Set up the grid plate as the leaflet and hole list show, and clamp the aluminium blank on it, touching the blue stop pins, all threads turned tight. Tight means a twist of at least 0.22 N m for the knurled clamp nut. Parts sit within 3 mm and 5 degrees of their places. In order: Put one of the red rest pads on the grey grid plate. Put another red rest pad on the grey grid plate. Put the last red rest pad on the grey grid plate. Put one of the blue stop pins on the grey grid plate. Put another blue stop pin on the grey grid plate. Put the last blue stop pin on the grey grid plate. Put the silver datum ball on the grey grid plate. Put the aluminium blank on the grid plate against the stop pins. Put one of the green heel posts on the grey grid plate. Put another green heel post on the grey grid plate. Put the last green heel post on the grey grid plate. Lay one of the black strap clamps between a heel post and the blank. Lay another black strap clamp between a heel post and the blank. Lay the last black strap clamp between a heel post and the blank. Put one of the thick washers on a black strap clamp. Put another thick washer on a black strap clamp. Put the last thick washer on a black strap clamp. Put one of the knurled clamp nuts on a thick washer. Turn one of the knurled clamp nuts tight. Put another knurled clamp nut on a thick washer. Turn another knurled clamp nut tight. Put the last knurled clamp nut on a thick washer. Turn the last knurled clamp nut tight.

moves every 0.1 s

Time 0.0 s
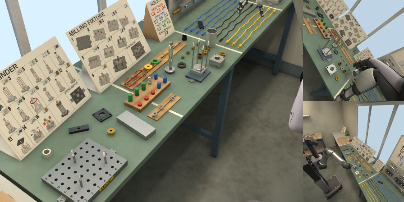C540 R607673601500600500408500540080t513490603i518589604m503590605r489590602e622612523

R500499499
hold
Ri501500500r500491501
Rm501500500r500464495
Ri502500500m502500500r502446473
Rr502455456
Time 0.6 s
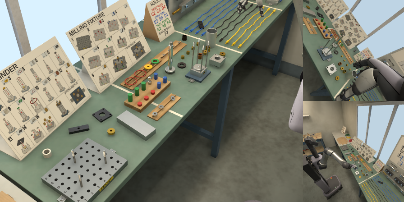C540 R607673601500600500408500540080t513490603i519589604m504590605r489555597e622612523

Rr502478459
Rr501496477
hold
Rr500500497
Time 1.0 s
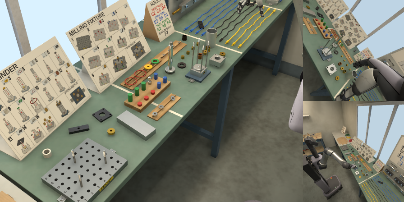C540 R607673601500600500408500540080t513489603i520589604m505590605r492533556e622612523

R499500499
R496501499500499501500
R491504498500497501500
R485507498499495503500
R478511498499493504500e505502509
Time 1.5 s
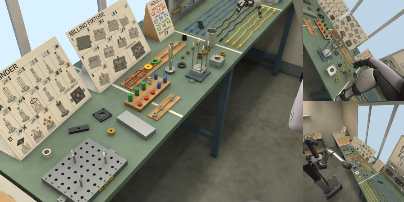C540 R605674601499600500407499537080t513489603i520589604m505590605r491533555e622612524

R471514497498491506500e508503512
R464515495498489508500e509504515
R457516493498487510500e509505517
R449515489498485512500e510507519
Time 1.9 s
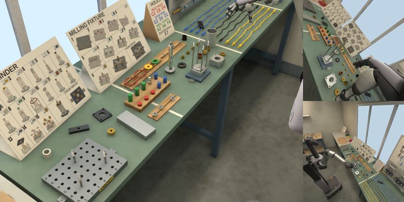C540 R594679600491600496404492526080t513489603i520589604m505590605r491533555e625613528

R443513486498484515500e512508521
R439511482498484518500e514510524
R435508478497485522500e516513526
R434505474496487525500e519516529
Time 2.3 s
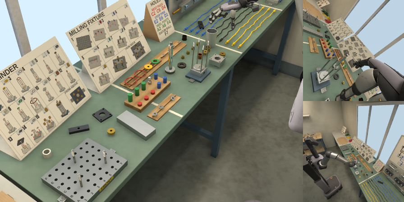C540 R573684595474596490404475509080t513489603i520589604m505590605r491533555e629616536

R434502470495490529500e523520533
R437499467492494531500e527525536
R442495465489499533500e531532539
R449491465486503532500e534538539
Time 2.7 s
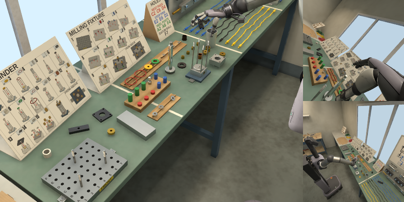C540 R551684584445581479417445504080t513489603i520589604m505590605r491533555e636624547

R458484465484507530500e537544538
R467476467482508527500e538548535
R477466468481509524500e539551530
R487456472481508521500e538557526
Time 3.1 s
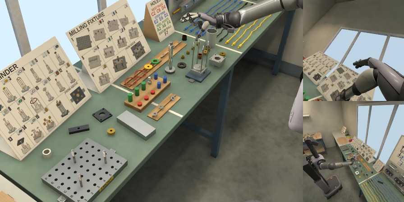C540 R538677573421554471439424524080t513489603i520589604m505590605r491533555e648639559

R497447479484508518500e539559520
R506444493490509511500e537555513
R510454508498509498500e528543507
R510473521506508485500e516522503
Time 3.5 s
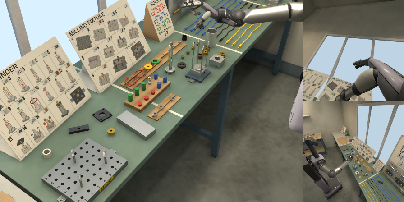C540 R537660570412539474453421540080t513489603i520589604m505590605r491533555e660656565

R509492528512506473500e505501499
R509504532515503467500e498486497
R513507531516501464500e493476495
R519505528515498463500e491471493
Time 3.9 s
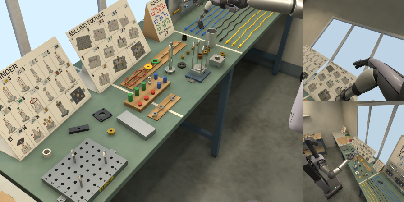C540 R541660580429569486431435532080t513489603i520589604m505590605r491533555e660654564

R525500523514496465500e490469492
R529495518512495467500e490469490
R532489512510493470500e490471490
R533484507508492473500e491473489
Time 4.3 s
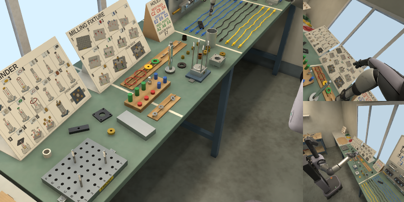C540 R551660588460592496410462520080t513489603i520589604m505590605r491533555e657644561

R533480502506491476500e492475489
R532479498505490479500e493477489
R530478495503490482500e493479489
R528478493502491485500e494482490
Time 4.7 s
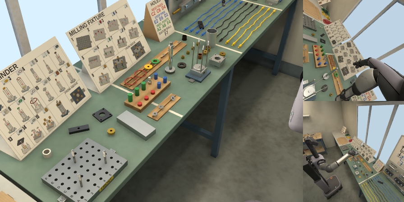C540 R562653589485599499401485507080t513489603i520589604m505590605r491533555e655636558

R524480492502491488500e495485491
R521482492501492490500
R516485493501494492500
R512488494501495494500
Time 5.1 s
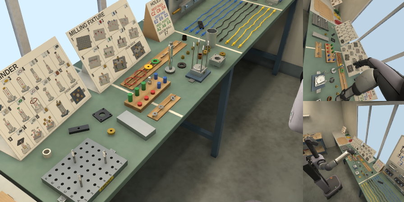C540 R571647587498600500400498497080t513489603i520589604m505590605r491533555e653631554

R508493496
R504496497
hold
hold
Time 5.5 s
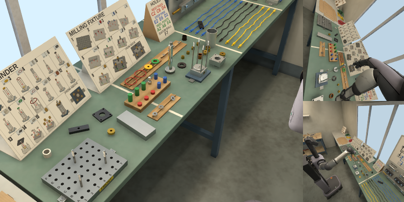C540 R573646586500600500400500495080t513489603i520589604m505590605r491533555e654631554

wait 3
R499499498
hold
hold
R500499498
hold
hold
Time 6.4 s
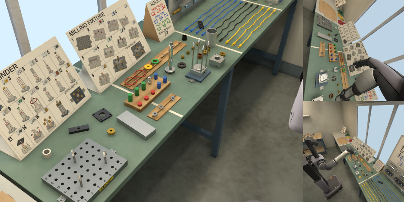C540 R572645586500600500400500495080t513489603i520589604m505590605r491533555e653631554

B501502500
B504507501
B509515502
B515524502
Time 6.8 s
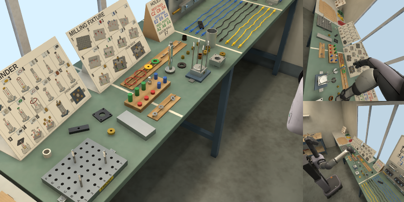C540 R569645583500600500400500495080t513489603i520589604m505590605r491533555e650631552

B520532503
B524539504
B527545505
B530551505
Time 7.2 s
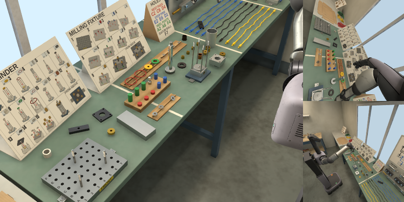C540 R549645570500600500400500494080t513489603i520589604m505590605r491533555e634631541

B533554506
B534557506
B535558506
B535558506
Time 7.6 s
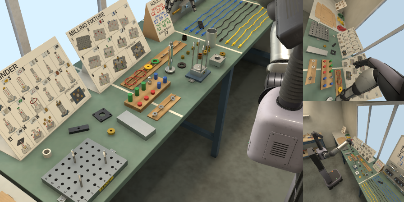C540 R523645551500600500400500492080t513489603i520589604m505590605r491533555e609631524

B534557506
B533554505
B531550505
B527545505
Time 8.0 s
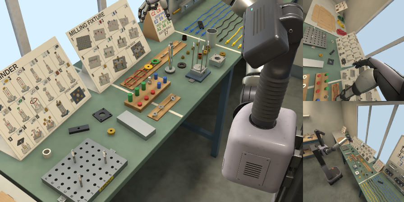C540 R497646531500600500400500490080t513489603i520589604m505590605r491533555e580631504

B523539504
B520532503
B515525503
B510517502
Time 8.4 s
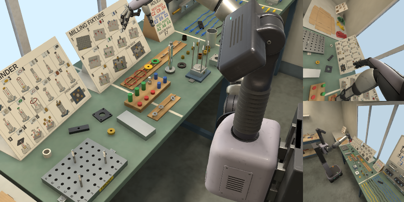C540 R486646522500600500401500489080t513489603i520589604m505590605r491533555e571631496

B505508501
hold
hold
hold
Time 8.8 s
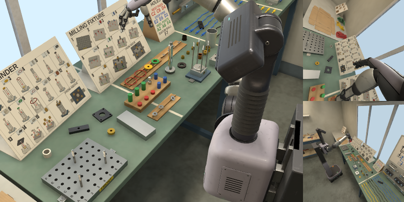C540 R486646522500600500401500489080t513489603i520589604m505590605r491533555e569631495

hold
hold
hold
hold
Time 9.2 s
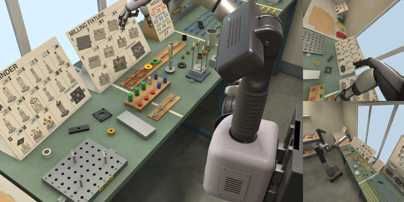C540 R486645522500600500401500489080t513489603i520589604m505590605r491533555e569631495

R500509499500497500500t500502501i500497501m500498500e502508506
R499520499500494500500t500510501i500487501m500490500e503518512
R499540499500489500500t500511501i500486501m500488500e506533520
R499556500500485500500t500513501i500488500m500488500e507545524
